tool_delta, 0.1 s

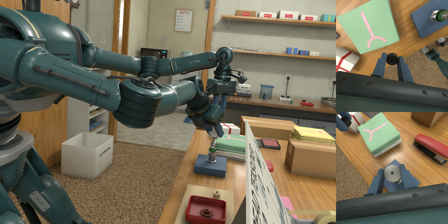R 176 248 995, 49 71 51, 71 0 -70, 36. L 211 211 1161, 0 100 0, -83 0 -55, 26. Base. Camera 380, 2 19 98, 100 -9 0

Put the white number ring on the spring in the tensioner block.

R498500503500499500464 L500500500500500500487 B500500500
